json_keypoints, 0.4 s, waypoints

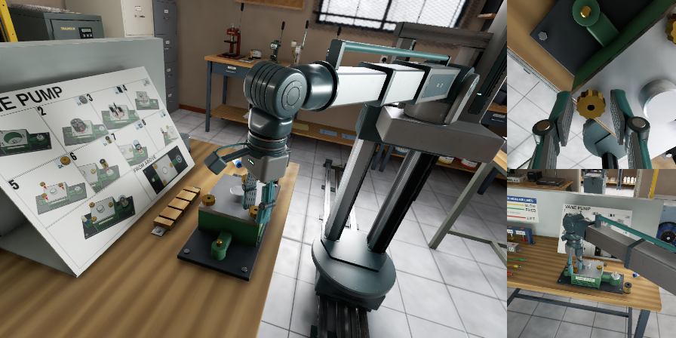R 703 -451 96, 0 0 -100, -66 -75 0, 36. Base. Camera 1087 -390 411, -85 -17 -51, -26 96 12
{"arm": {"points": [703.1, -451.4, 216.2, 721.0, -430.3, 96.1, 684.3, -472.4, 96.2]}, "base": [0.0, 0.0, 0.000]}

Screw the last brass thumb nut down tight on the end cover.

{"arm": {"points": [703.1, -450.9, 216.1, 692.3, -425.3, 96.1, 713.0, -477.2, 96.1]}, "base": [0.6, 0.0, 0.000]}
